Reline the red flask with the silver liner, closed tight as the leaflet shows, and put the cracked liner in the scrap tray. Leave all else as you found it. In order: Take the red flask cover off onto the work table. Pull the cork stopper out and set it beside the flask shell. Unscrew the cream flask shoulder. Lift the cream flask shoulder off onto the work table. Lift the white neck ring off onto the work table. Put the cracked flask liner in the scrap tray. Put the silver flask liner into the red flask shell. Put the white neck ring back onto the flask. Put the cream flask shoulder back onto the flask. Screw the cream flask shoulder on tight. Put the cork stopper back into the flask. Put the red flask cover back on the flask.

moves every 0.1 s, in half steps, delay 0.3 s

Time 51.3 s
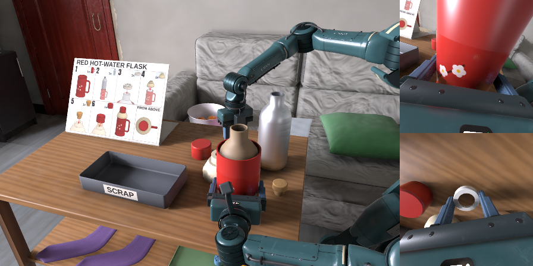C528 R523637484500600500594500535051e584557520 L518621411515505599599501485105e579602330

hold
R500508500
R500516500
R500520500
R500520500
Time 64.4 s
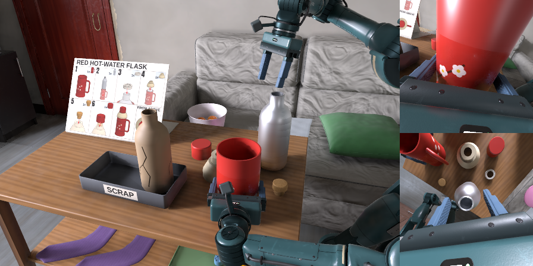C528 R547574461479597488452500588069e601534528 L518621411515505599599501485105e579601331

hold
hold
hold
R493516495
R488532491
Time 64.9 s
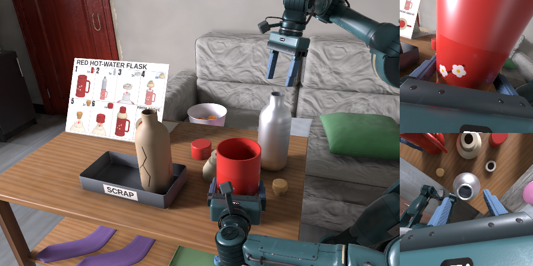C528 R552575463483598490450500586069e604535529 L518621411515505599599501485105e579601331

R490546492
R495554496
R498548499
R500536500
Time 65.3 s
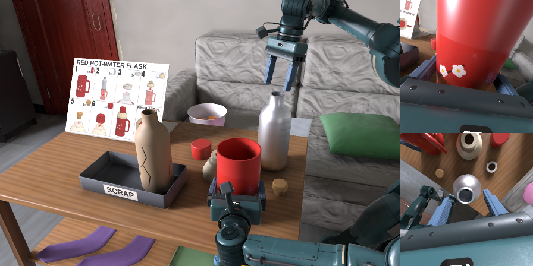C528 R550578462483598490450500586069e603535529 L518621411515505599599501485105e579601331

R500520500
hold
hold
R500498500500500500460
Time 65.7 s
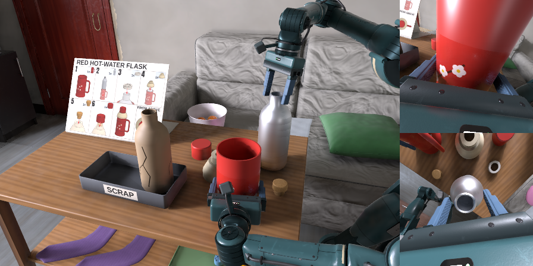C528 R550588461483598490450500586069e602538529 L518621411515505599599501485105e579601331

R500498500500500500460
R500500500500500500460
R500500500500500500460
R500500500500500500460
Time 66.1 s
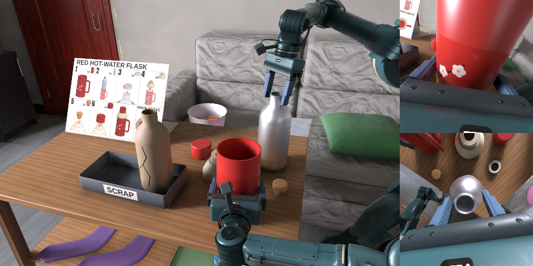C528 R550588462483598490450500586060e602539529 L518621411515505599599501485105e579601331

R500500500502500501490
R500500500502500501490
R499500502500500500490
hold
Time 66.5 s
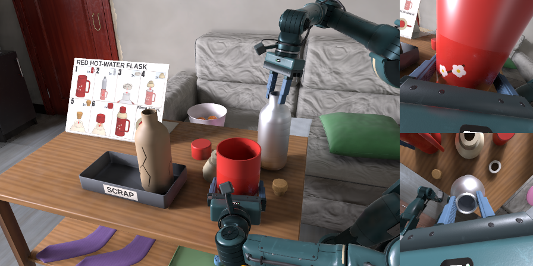C528 R550588461483598490450500586042e602539529 L518621411515505599599501485105e579601331

hold
hold
hold
hold
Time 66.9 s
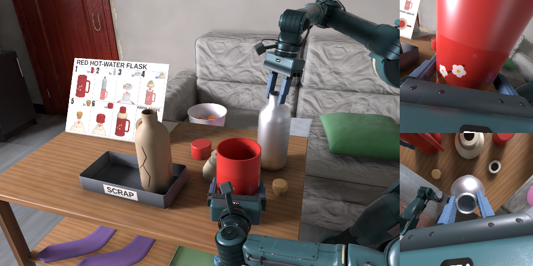C528 R550588462483598490450500586041e602539530 L518621411515505599599501485105e579601331

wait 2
R500476500
R500448500
R499416497e502464490
R501394498
R499384497
R495386492
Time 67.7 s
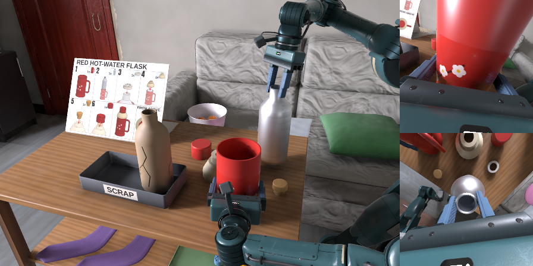C528 R550582462483598490450500586041e602537529 L518621412515505599599501485105e579601331

R486392475e479446464
R479398460e472438451
R468412443e462438438
R459428429e453444426
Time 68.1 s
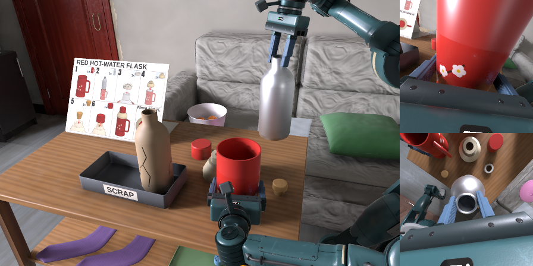C528 R549558460484598490450500586041e601528525 L518621412515505599599501485105e579601331

R451448415e450450417
R448462407e449460410
R445472404e451468404
R445476404e455474399
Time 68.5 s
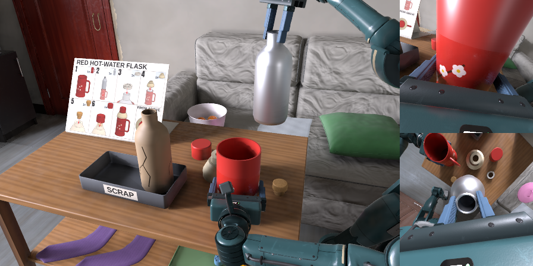C528 R542541448483598490450500586041e593516513 L518621412515505599599501485105e578601331

R445478404e459480394
R445478404e464484388
R445482402e468492381
R447492409e474502383
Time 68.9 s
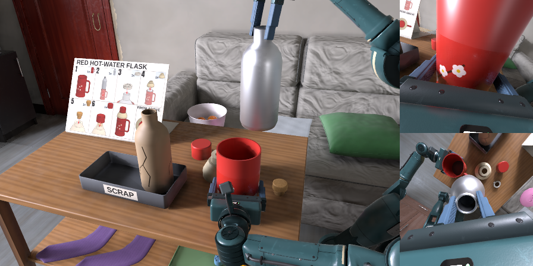C528 R530535427483598490450500586041e582508493 L518621412515505599599501485105e578602330

R462520436e480512428
R480546469e484518481
R492548493500500500500e490516509
R497536501
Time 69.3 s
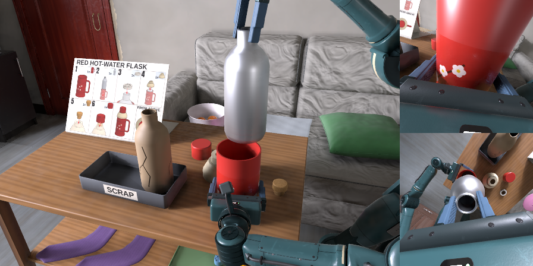C528 R520532410483598490450500586041e575507468 L518621412515505599599501485105e579601331

R502526501
R502524501
R501516503
hold
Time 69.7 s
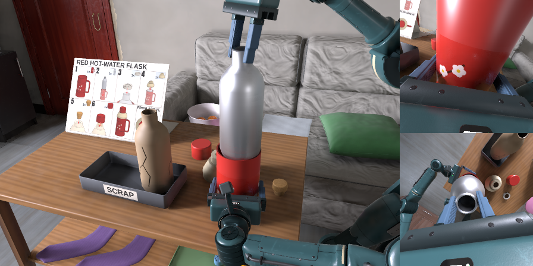C528 R517542406483598490450500586041e572510467 L518621411515505599599501485105e578602331

hold
hold
R503518499
R503540499499498497500
